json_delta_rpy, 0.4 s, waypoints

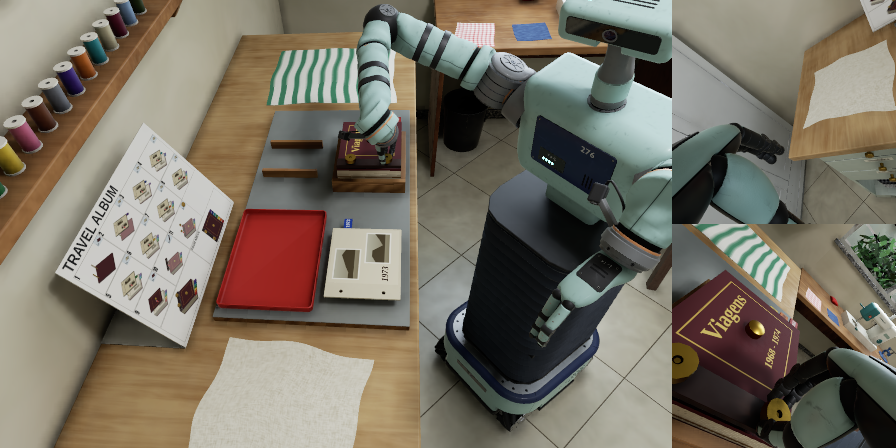R 346 -322 1014, 0 0 -100, -84 -54 0, 17, tips 14 24 104, 20 52 105, 5 55 105. L 498 259 1205, 0 0 -100, -100 0 0, 81, tips 13 10 103, 18 -89 104, 3 -90 105. Base. Camera 903 391 1798, -32 -58 -75, -82 56 -8

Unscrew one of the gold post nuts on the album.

{"right": {"position": {"x": -1.6, "y": 1.7, "z": 0.1}, "rotation": {"roll": -0.2, "pitch": 0.2, "yaw": 47.7}, "grip": 0.02, "thumb": {"thumb_x": -1.2, "thumb_y": 22.3, "thumb_z": -8.4}, "index": {"index_x": -2.0, "index_y": -13.0, "index_z": -4.7}, "middle": {"middle_x": -0.4, "middle_y": -9.6, "middle_z": -3.7}}, "left": {"position": {"x": -1.1, "y": 0.2, "z": 0.4}, "rotation": {"roll": 0.0, "pitch": -0.1, "yaw": -0.1}}, "base": {"forward": 0.3, "left": 0.2, "turn_left": 0.0}}
